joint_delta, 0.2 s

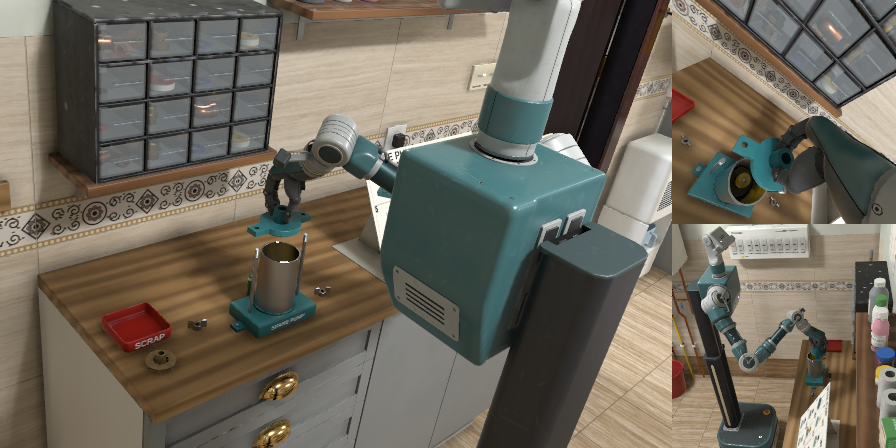R joints 36 32 -36 111 23 -91 43, 563 -124 1079, 1 -1 -100, 100 -4 1, 23, tips 15 29 124, 24 65 125, 7 67 125, -11 43 56, -22 42 51. Torso joints 870. Base. Camera -349 691 1721, 60 -65 -47, -66 -73 15

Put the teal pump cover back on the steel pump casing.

R477506480541485488532485t502519494i498490497m500491497r500500500l500500500 T499 B500500500
